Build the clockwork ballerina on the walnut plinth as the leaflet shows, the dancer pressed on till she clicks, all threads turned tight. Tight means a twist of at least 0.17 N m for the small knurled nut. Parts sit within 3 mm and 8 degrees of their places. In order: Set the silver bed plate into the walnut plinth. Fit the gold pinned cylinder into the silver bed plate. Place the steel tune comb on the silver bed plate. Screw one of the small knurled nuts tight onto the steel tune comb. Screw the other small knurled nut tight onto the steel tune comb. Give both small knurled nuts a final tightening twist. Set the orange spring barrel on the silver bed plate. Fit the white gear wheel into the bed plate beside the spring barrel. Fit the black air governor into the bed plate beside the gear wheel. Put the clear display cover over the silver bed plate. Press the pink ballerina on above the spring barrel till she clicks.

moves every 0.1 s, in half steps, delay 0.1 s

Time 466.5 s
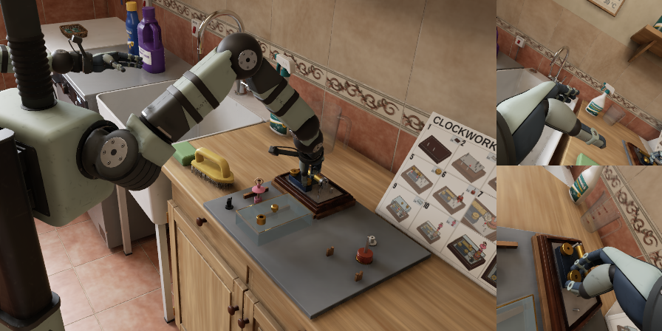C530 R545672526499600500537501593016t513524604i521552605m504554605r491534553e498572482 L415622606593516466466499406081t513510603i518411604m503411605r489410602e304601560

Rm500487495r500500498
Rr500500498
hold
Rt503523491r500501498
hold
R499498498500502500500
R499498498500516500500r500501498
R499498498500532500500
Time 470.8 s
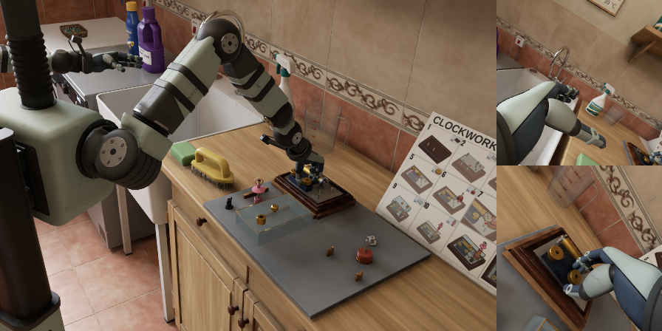C530 R545672526500600500578500563031t512517605i520561605m505561605r491533555e488568490 L415622606593515466466499406081t513510603i518411604m503411605r489410602e304601560

R501498497500484500500
R501498497500494500500
hold
hold
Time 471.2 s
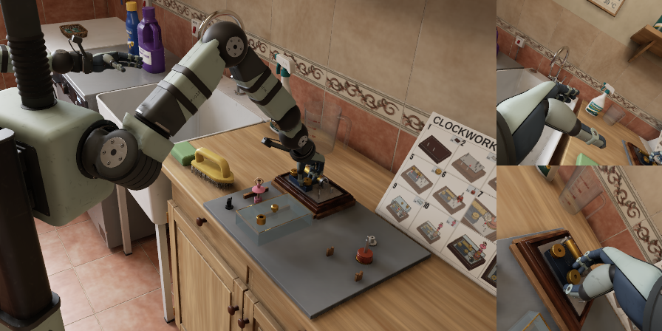C530 R545671526499600500569501572031t512517605i520561605m505561605r491533555e490568488 L415622606593516466466499406081t513510603i518411604m503411605r489410602e304601560

hold
hold
R499500498502488499500
R499500498502476499500
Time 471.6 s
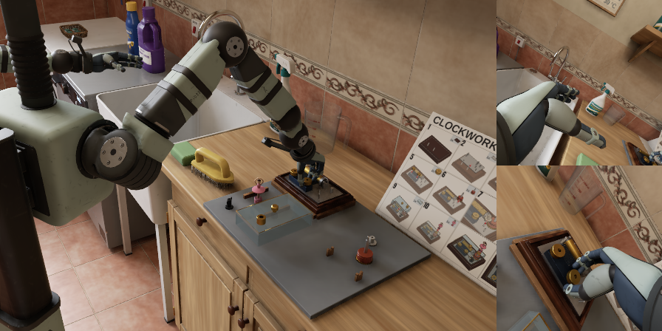C530 R545671526499600500569501573031t512517605i520561605m505561605r491533555e491568488 L415622606593516466466499406081t513510603i518411604m503411605r489410602e304601560

R498500496500472500500
R500498496500474500500
R499498498500484500500
R499500498500494500500
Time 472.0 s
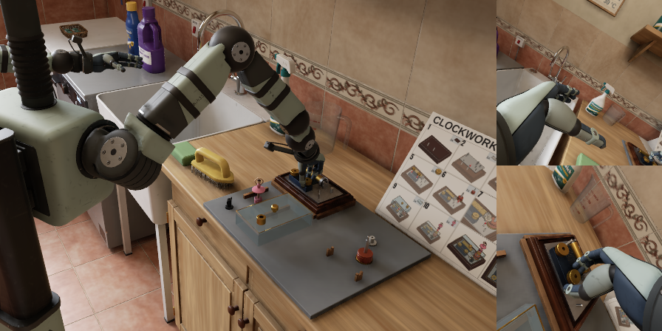C530 R545671526499600500554500584031t512517605i520561605m505561605r491533555e494570485 L415622606593516466466499406081t513510603i518411604m503411605r489410602e304601560

hold
R499498498
hold
hold
hold
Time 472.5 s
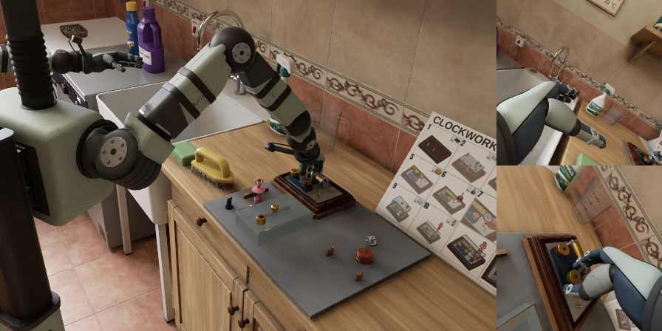C530 R545672526499600500553500585031t512517605i520561605m505561605r491533555e494570485 L415622606593516466466499406081t513510603i518411604m503411605r489410602e304601560

R499498498500488500500
R499498498500476500500
R501500497500472500500
R501500497500474500500
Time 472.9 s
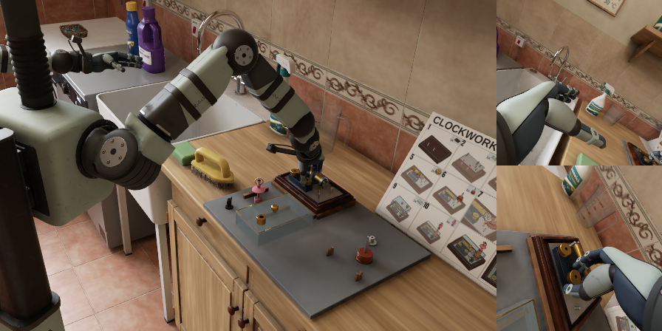C530 R545671526499600500543501590031t512517605i520561605m505561605r491533555e496571484 L415622606593515466466499406081t513510603i518411604m503411605r489410602e304601560

R499500498500484500500
hold
hold
hold
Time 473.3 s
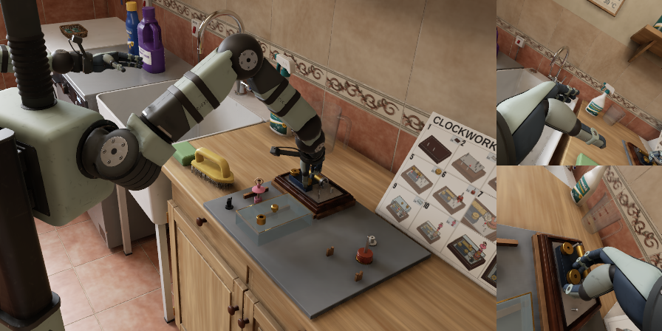C530 R546672526499600499534501594031t512517605i520561605m505561605r491533555e498572482 L416622606593516466466499406081t513510603i518411604m503411605r489410602e304601560

hold
R499498498503488501500
R499498498503476501500
R501500497500472500500
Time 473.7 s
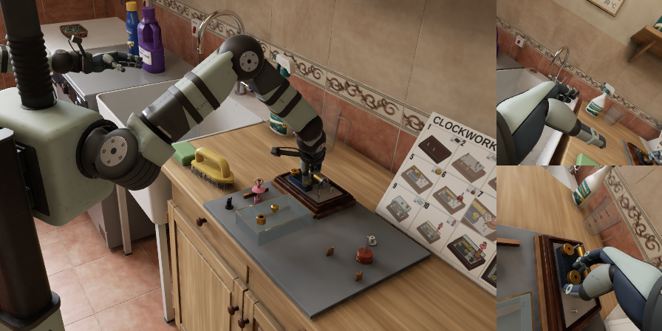C530 R545671526499600500529500596031t512517605i520561605m505561605r491533555e499573482 L415622606593515466466499406081t513510603i518411604m503411605r489410602e304601560

R501500497500474500500
R499498498500484500500
hold
hold
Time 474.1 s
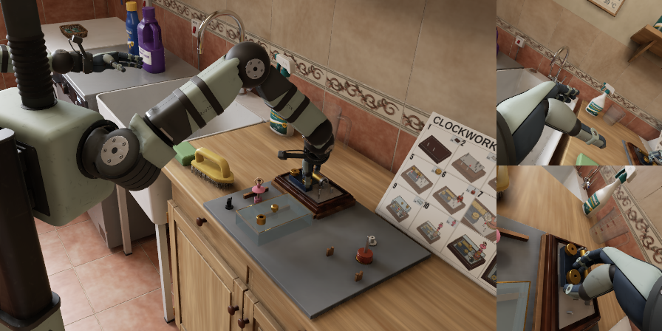C530 R546672526499600500514500599031t512517605i520561605m505561605r491533555e502576480 L416622606593516466466499406081t513510603i518411604m503411605r489410602e304601560

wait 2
Rt501502500i500499500m500499500
Rt501506500i500496500m500495500
hold
Rt500505500i500496500m500495500
Rt500500499i500496500m500495500
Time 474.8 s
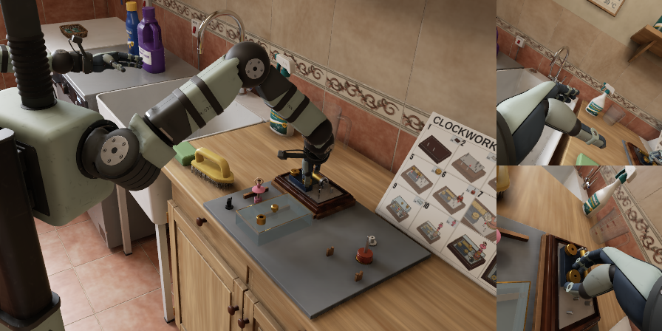C530 R546672526499600500514500599024t513521605i520558605m505557605r491533555e502576480 L415622606593516466466499406081t513510603i518411604m503411605r489410602e304601560

Ri500496500m500495500
Rt500499500i500496500m500501500
Ri500496500
Rt501512497i499496498m500494497r500500499
Rt502524492i498490496m499487495r500500498
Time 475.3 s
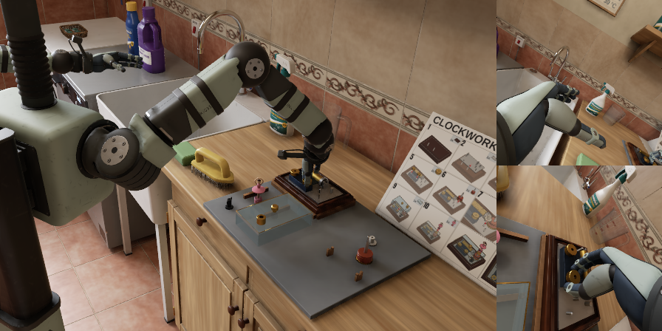C530 R545672526499600500514500599022t513520605i520554605m505556605r491533555e502576480 L415622606593516466466499406081t513510603i518411604m503411605r489410602e304601560

Rt502521493i498491497m499488496r500500497
Rt501520493i498490497
Rt501522492i498489496m500488495r500500498
Rr500500498
Rr500500498
Rr500500498
hold
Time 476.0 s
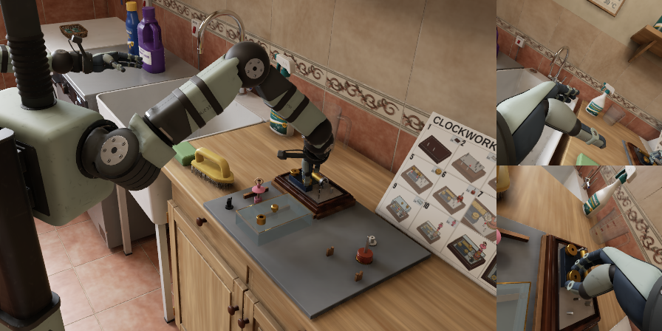C530 R545672526499600500514500599017t513523604i519553605m506554605r491534550e502576480 L415622606593515466466499406081t513510603i518411604m503411605r489410602e304601560

Ri499490497r500501498
hold
hold
Rr500501498
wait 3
R501498497500510500500
R501498497500522500500
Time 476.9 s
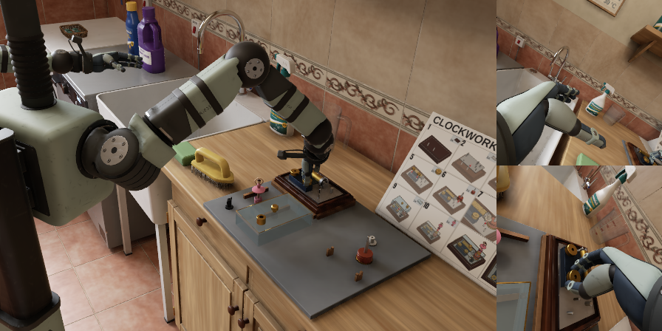C530 R545672526499600500514500599017t513523604i520553605m506554605r491535547e502576480 L415622606593515466466499406081t513510603i518411604m503411605r489410602e304601560

R498498496500528500500t501525491i498488496m499486494r500501500
R498498496500526500500t501523491i498489496m499487494
R499498498500518500500t502522492i498490496
Rt504523491i498489496m499486493
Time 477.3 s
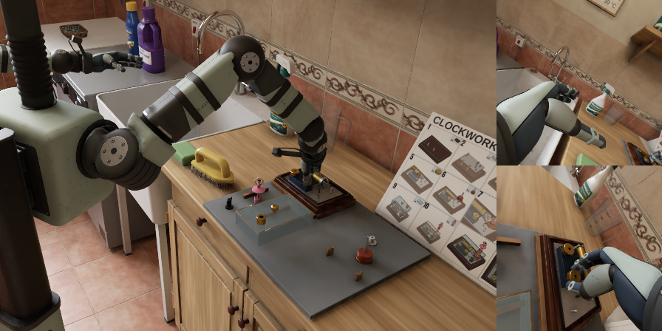C530 R545672526499600500531500595017t511524604i520552605m506554605r491536547e499573482 L415622606593515466466499406081t513510603i518411604m503411605r489410602e304601560

Rt504524491
Rt505526490i498489496m499485493
Rt506529487i497487495m499484492
Rt506531486i497486495m499483492
hold
Rt506530486
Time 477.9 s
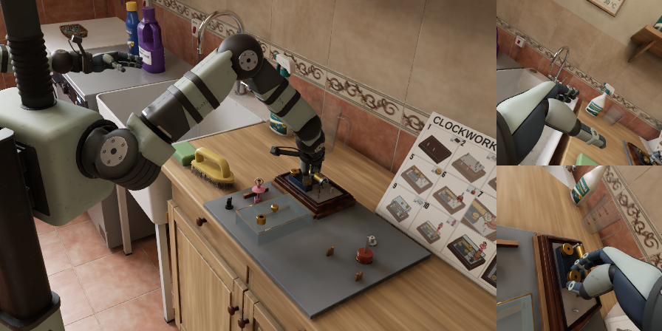C530 R545672526499600500534500594016t511524604i520552605m504553605r491536547e498573482 L415622606593515466466499406081t513510603i518411604m503411605r489410602e304601560

R501498497500502500500
R501498497500512500500
R499498498500522500500
R499498498500528500500
R501498497500528500500
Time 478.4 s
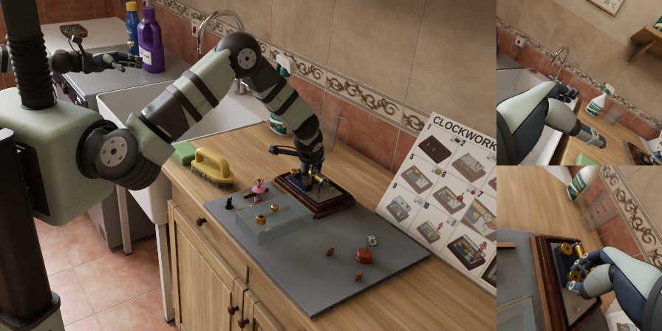C530 R545672526499600500541500591016t510524604i520552605m504553605r491536547e497572483 L415622606593516466466499406081t513510603i518411604m503411605r489410602e304601560

R501498497500518500500
Rt510530486m500483491
hold
hold
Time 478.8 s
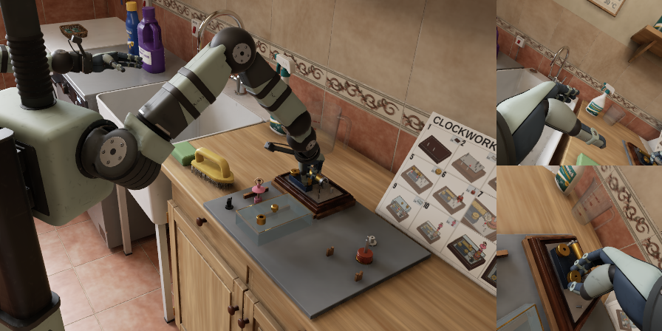C530 R545672526499600500553500585015t508525603i520551605m504553605r491536547e495570484 L415622606593515466466499406081t513510603i518411604m503411605r489410602e304601560

hold
R501498497499512498500
R501498497499524498500t512530486i497486494
R501498497500530500500
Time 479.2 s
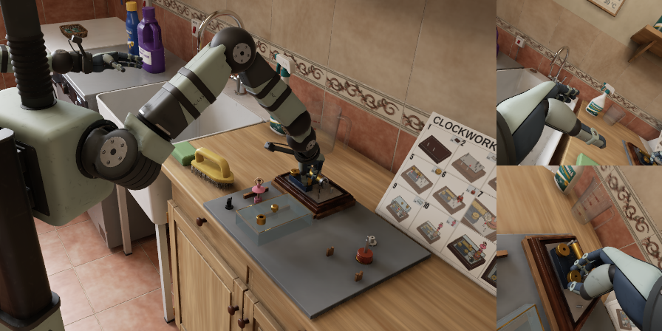C530 R545672526499600500555500583015t508525603i521551605m502553605r491536547e494570485 L415622606593516466466499406081t513510603i518411604m503411605r489410602e304601560

R499498498500528500500
R499498498500518500500
hold
Rt514530486i496485493
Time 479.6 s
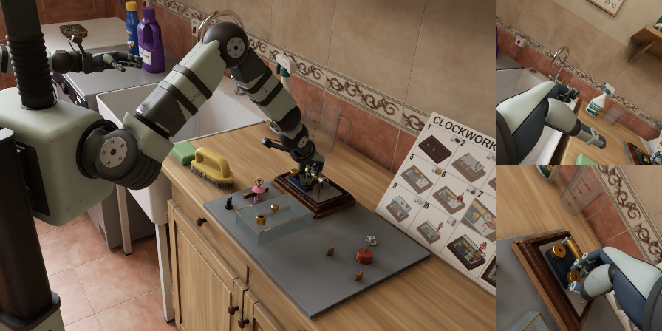C530 R545672526499600500569500572014t507525603i521552605m502552604r491536547e491568487 L415622606593515466466499406081t513510603i518411604m503411605r489410602e304601560

hold
hold
R501498497500512500500
R501498497500524500500
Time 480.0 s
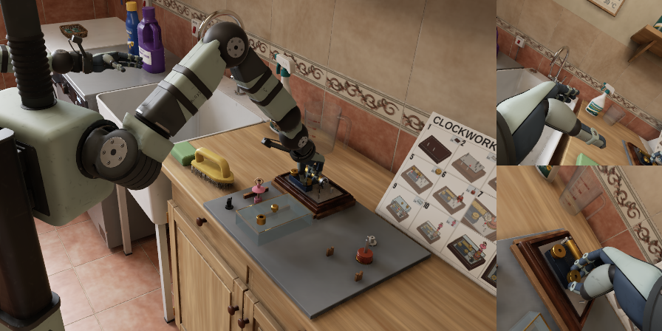C530 R545672526499600500569500572014t507525603i520552605m502552604r491536547e491568488 L415622606593516466466499406081t513510603i518411604m503411605r489410602e304601560

R498498496500530500500
R496498500500528500500t514530486i497482493m502488495
R494498502500518500500
Ri498480492m502491496
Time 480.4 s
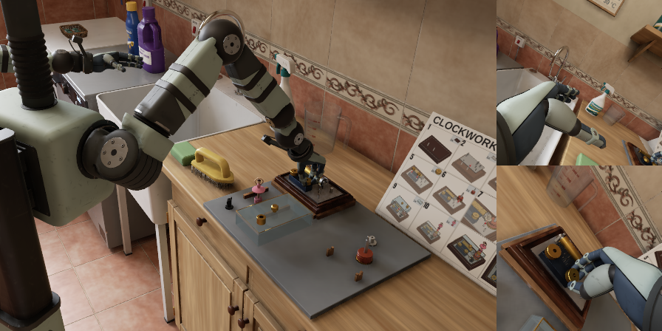C530 R546672525500600500581500559013t509526603i519554605m503548603r491536547e488568490 L416622606593516466466499406081t513510603i518411604m503411605r489410602e304601560

Rt511528486m501496498
Ri499478491m501500500
Rt509527487i496477490m500502501
hold
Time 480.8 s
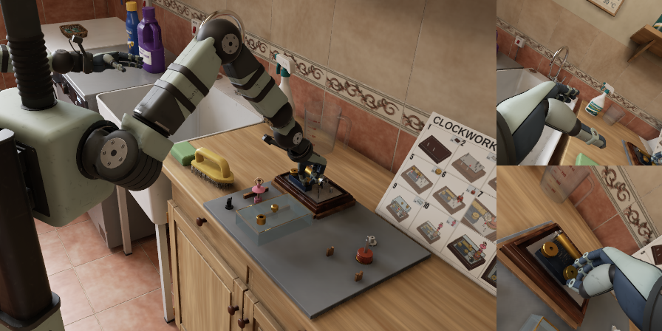C530 R547672524500600500583500556008t513527603i522555605m505541600r491536547e487568491 L416622605593516466466499406081t513510603i518411604m503411605r489410602e304601560

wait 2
Rt507521492i496482493
Rt502508498i498494498
Rt500499500i501500500
Ri501501500m500501500
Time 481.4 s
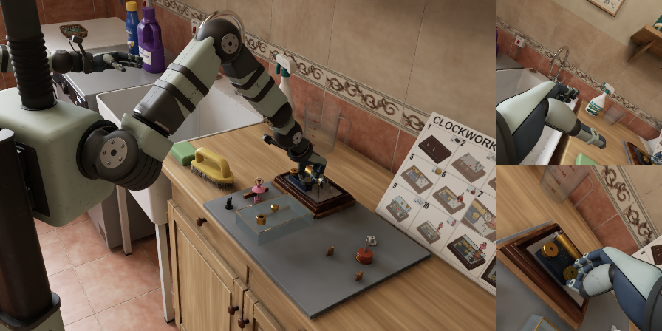C530 R546672525500600500583500555010t512526604i520555605m505542601r491536547e487568491 L416622606593516466466499406081t513510603i518411604m503411605r489410602e304601560

Rt501500500m500502500
Rt501500500i500501500
Rt502498500i500503500m500505501
Rt502494500i500507500m501514503r500499502
Rt502492500i499506499m501520504r500499504
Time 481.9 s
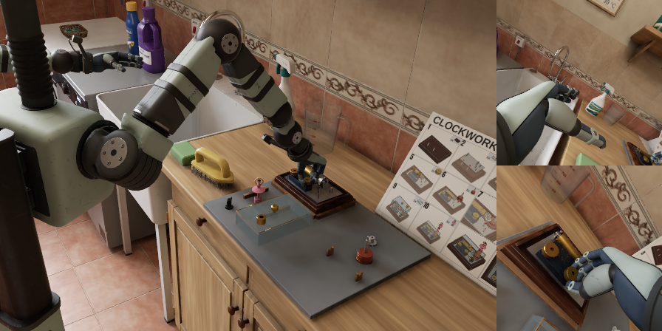C530 R546672525500600500583500555014t512524604i521558606m504543600r491536547e487568491 L416622606593516466466499406081t513510603i518411604m503411605r489410602e304601560

Rt500495501i499503500m502523505r500499504
Ri499499500m502519504r500499505
Ri499498500m500504501r500499504
Rm499496500r500499504
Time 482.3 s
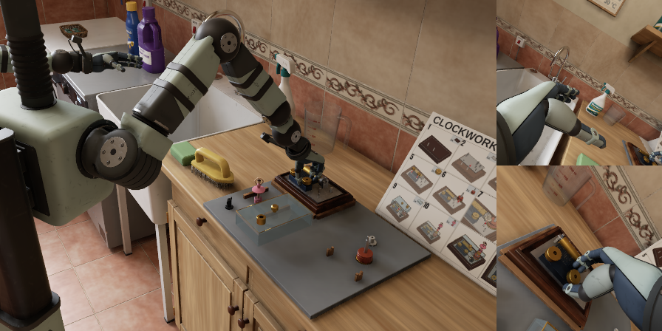C530 R545671526500600500583500556034t513517604i520563605m506566605r491535551e487568492 L415622606593515467466499406081t513510603i518411604m503411605r489410602e304601560

Ri500499500m499493500
Ri500499500
hold
hold
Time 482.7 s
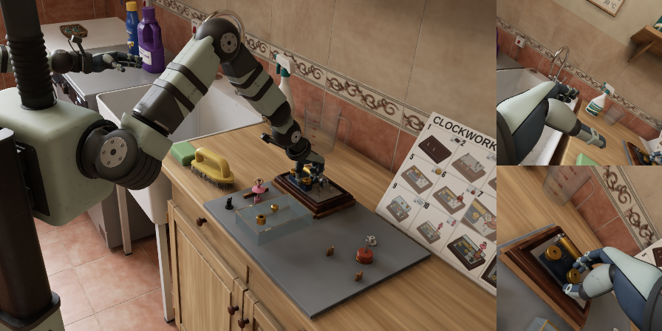C530 R545671526500600500583500556031t513517605i520561605m505561606r491534555e487568491 L415622606593515466466499406081t513510603i518411604m503411605r489410602e304601560

hold
hold
R499484498t500499500i500501500m500501500
R496472502500496500500
R491476510500478500500
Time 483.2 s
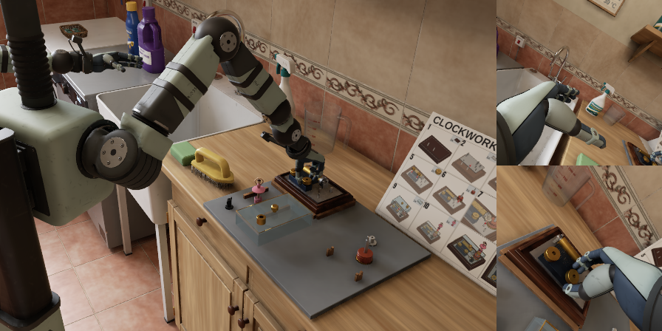C530 R545670526499600500583500556032t513517605i520561605m505561606r491534555e486567491 L416622606593516466466499406081t513510603i518411604m503411605r489410602e304601560

R488490518500458500500
R489496520500446500500
R488500518500444500500
R488500518500446500500
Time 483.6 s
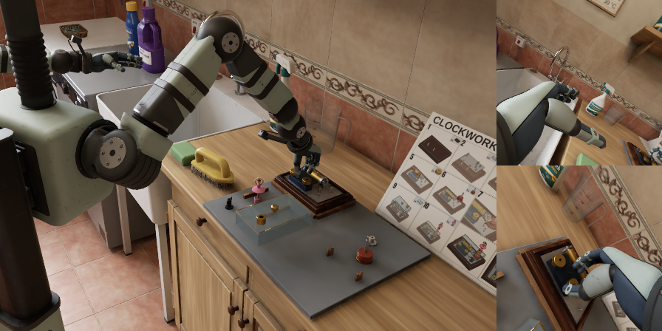C530 R543667530499600500561501579033t513517605i520562605m505562606r491534555e488566488 L415622606593515466466499406081t513510603i518411604m503411605r489410602e304601560

R487498516500446500500
R488498518500446500500
R488500518501446502500
R486506519501452502500
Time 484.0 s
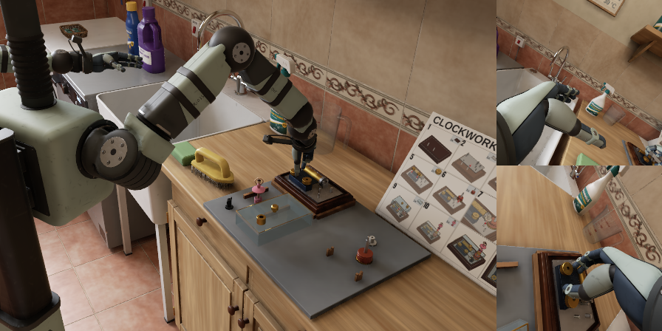C530 R540668534499600499526501597033t513517605i520562605m505562606r491534555e494570485 L415622606593515466466499406081t513510603i518411604m503411605r489410602e304601560

R488510518502462499500
R491516510500478500500
R494518502
R497512499
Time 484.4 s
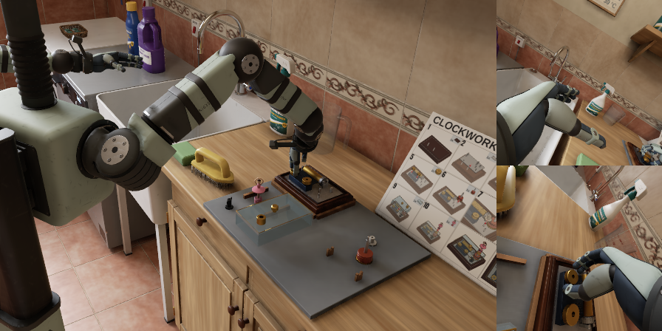C530 R538670538499600499502501600033t513517605i520562605m505562606r491534555e498575486 L416622606593516466466499406081t513510603i518411604m503411605r489410602e304601560

hold
hold
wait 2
R499498498502500499500t500504500i500497500m500496500
R497498499t500506500i500495500m500494500
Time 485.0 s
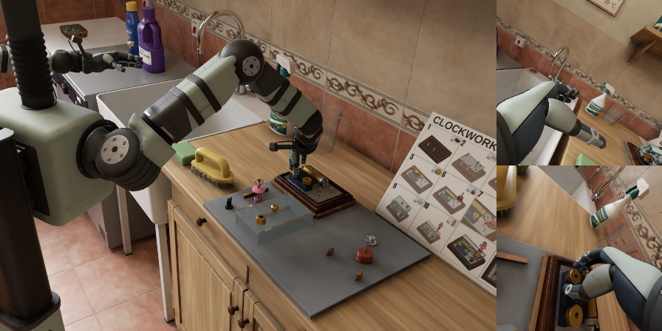C530 R538672538499600499503501600033t513517605i520562605m505562606r491534555e499577486 L415622606593515466466499406081t513510603i518411604m503411605r489410602e304601560

hold
Rt500505500i500495500m500494500
Rt500505500i500495500m500494500
Rt500500499i500495500m500499499
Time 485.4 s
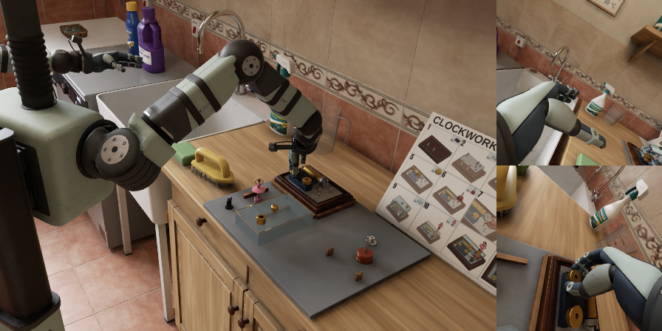C530 R538672538499600500503500600021t513522605i520556605m505556606r491534555e499576486 L415622606593516466466499406081t513510603i518411604m503411605r489410602e304601560

Ri500495500m500500499
Rt500509498i499497499m500494498
Rt502522494i499493497m500488496r500500498
Rt502528490i498490496m499486494
Rm499486494r500500497
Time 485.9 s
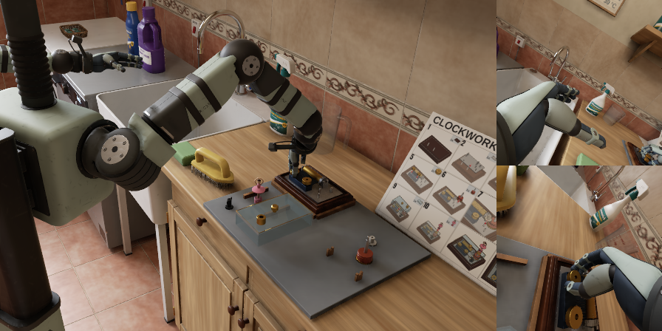C530 R538672538499600500503500600018t513523604i520553605m505555606r491534555e499576486 L415622606593516466466499406081t513510603i518411604m503411605r489410602e304601560

Rt501525490i498490496
Rt501524491r500500498
R502498499500502500500r500500498
R502498499500518500500
R502498499502534499500t501526489i498489496m500485493r500500498
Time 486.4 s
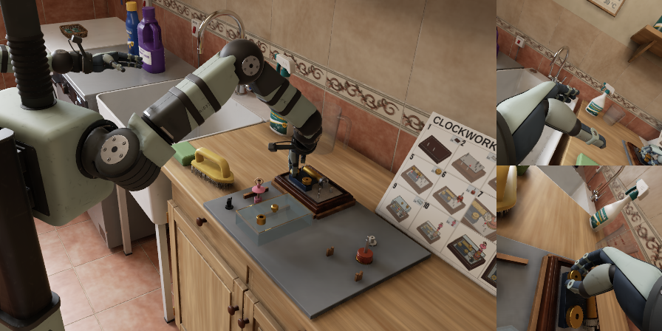C530 R538672538499600499503501600016t514525604i520552605m504554606r491534551e499576486 L415622606593515466466499406081t513510603i518411604m503411605r489410602e304601560

R501498497502544499500t502529487i498488496m500484493r500501498
R502498499500546500500t504532485i498486495m500482491r500501498
R502498499500546500500t506533484m499480491r500501498
R504498498500546500500m498480490r500501498
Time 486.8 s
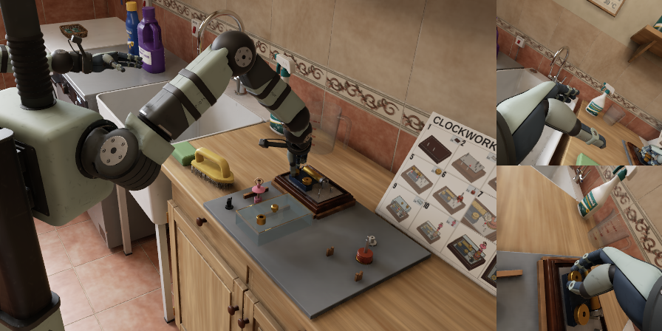C530 R537672538499600500531500595016t510525604i520551604m506555606r491535549e494572488 L415622606593515466466499406081t513510603i518411604m503411605r489410602e304601560

R503498497500544500500i497489495
R505498496499544498500t511534484r500501499
R505500496499546498500
R505498496500548500500t514534483i498490496m497479489
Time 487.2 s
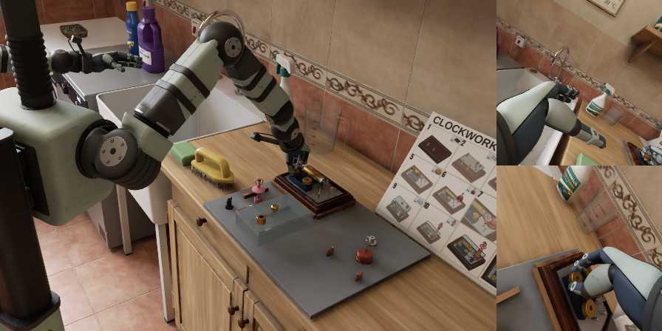C530 R537672538499600500559500581015t506525604i519549604m507556606r491536547e488569492 L415622606593515466466499406081t513510603i518411604m503411605r489410602e304601560

R507498495500546500500
R506500493500544500500
R504498494500528500500t515534483m504481491
hold
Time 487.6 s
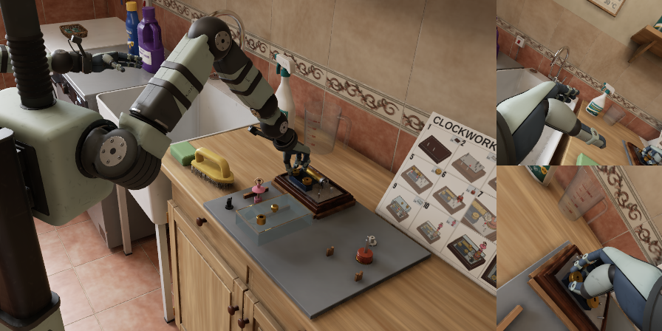C530 R537672539499600500581500558013t506526604i520549604m499554605r491536547e482568497 L415622606593515466466499406081t513510603i518411604m503411605r489410602e304601560

R504498494499504498500
Rt515533483i498489495
hold
Rt511526490i498491496m506484493
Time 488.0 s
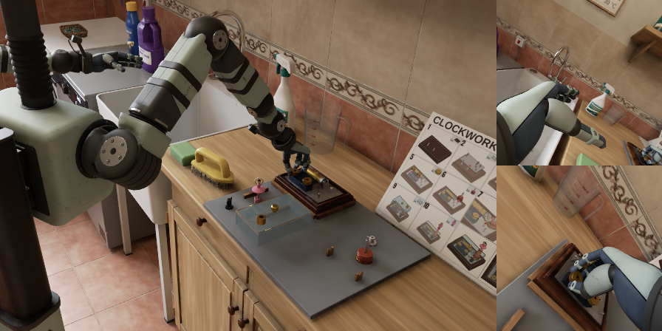C530 R537672538500600500584500555013t508526604i520550604m498554605r491536547e481568498 L415622606593515466466499406081t513510603i518411604m503411605r489410602e304601560

R505498496t502509498i498497499m502495498
Rt491492502i500503501m499500500
Rm497503500
R500500489498502501500t490487503i501503501m498504501
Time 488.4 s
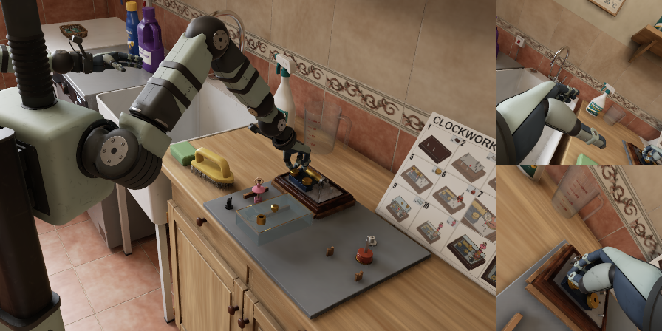C530 R538671539500600501584499554001t521537601i519548603m500553605r491536547e481568498 L415622606593515466466499406081t513510603i518411604m503411605r489410602e304601560

Rt491487502i500503500
Rt490484502i500505500m500504500r500499502
Rt488478502i500509501m502507500r500499504
Rt487475502m504506499r500499504
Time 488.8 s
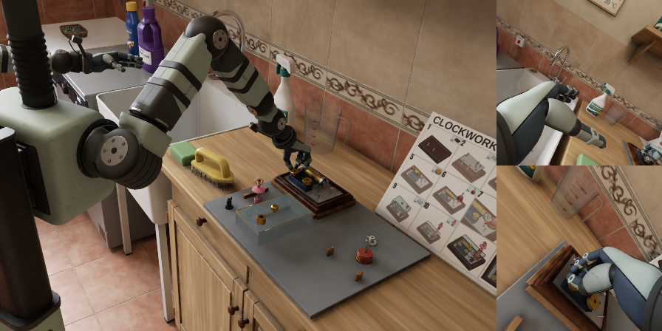C530 R538671540500600501584499554008t519534601i520552604m499557606r491536547e481568498 L415622606593515466466499406081t513510603i518411604m503411605r489410602e304601560

Rt486474502i500506501m503503500r500499505
Rt486474502m504500500r500499504
Rt496493500m503499500r500499504
R501502497t505506501
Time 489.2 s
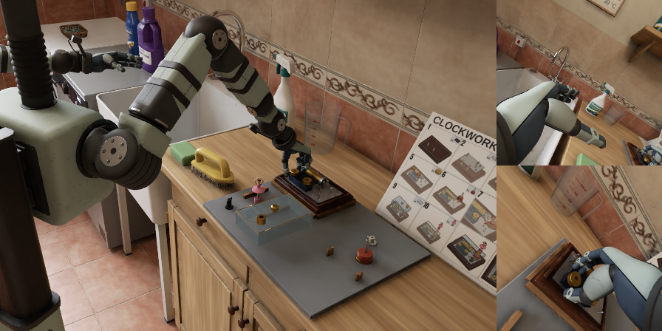C530 R538671538500600500585500553039t507509604i520560605m502562605r491534553e481568498 L415622606593515466466499406081t513510603i518411604m503411605r489410602e304601560

Rt507511501
hold
hold
R498498496
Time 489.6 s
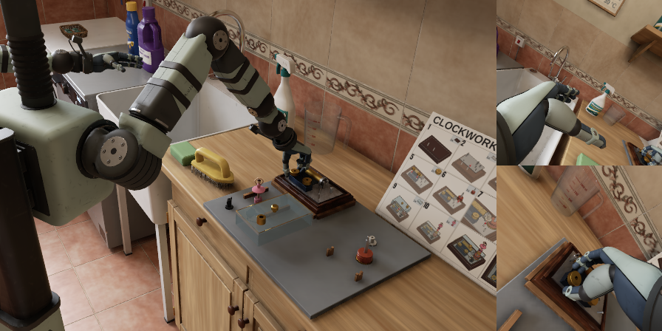C530 R538672538500600500584500554033t512516605i520560605m505561605r491534555e481568498 L415622606593516466466499406081t513510603i518411604m503411605r489410602e304601560

hold
hold
hold
R501484497500496500500i500501500m501500500
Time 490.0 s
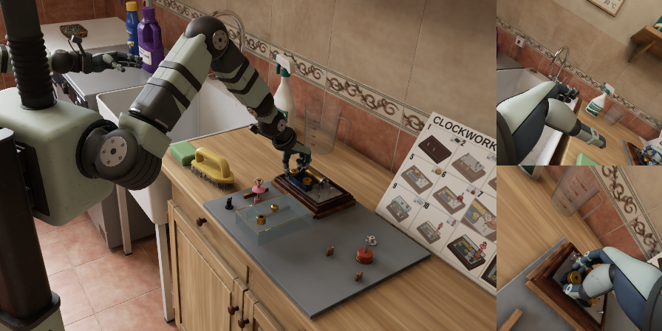C530 R538671538500600500584500554031t512517605i520560605m505561605r491534555e481568498 L415622606593515466466499406081t513510603i518411604m503411605r489410602e304601560

R502470495500490500500
R505470487501474502500i500501500
R510480477501456502500t500499500
R517490472500448500500
